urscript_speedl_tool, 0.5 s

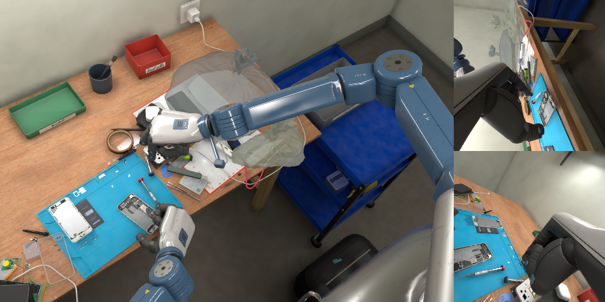R -61 1187 693, -35 94 1, -94 -35 5, 0, tips 30 62 114, 24 68 177, 9 62 106, -14 57 94, -31 55 85. L -44 1247 504, -59 66 47, -62 1 -79, 51, tips 21 -16 177, 21 -116 178, 9 -62 102, -14 -57 91, -31 -55 82. Camera 1323, 11 85 52, 99 -13 0

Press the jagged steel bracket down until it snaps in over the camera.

speedl(in_tool([-0.009, -0.003, -0.008, 0.00, 0.00, 0.00]), a=5) # right
rq_move(255) # right
set_thumb([0.000, 0.000, 0.000]) # right
set_index([0.000, 0.000, 0.000]) # right
set_middle([0.000, 0.000, 0.000]) # right
set_ring([0.000, 0.000, 0.000]) # right
set_little([0.000, 0.000, 0.000]) # right
speedl(in_tool([0.009, 0.043, -0.050, 0.00, 0.00, 0.00]), a=5) # left
rq_move(150) # left
set_thumb([0.000, 0.000, 0.000]) # left
set_index([0.000, 0.000, 0.000]) # left
set_middle([0.000, 0.001, 0.003]) # left
set_ring([0.000, 0.000, 0.002]) # left
set_little([0.002, 0.000, 0.003]) # left
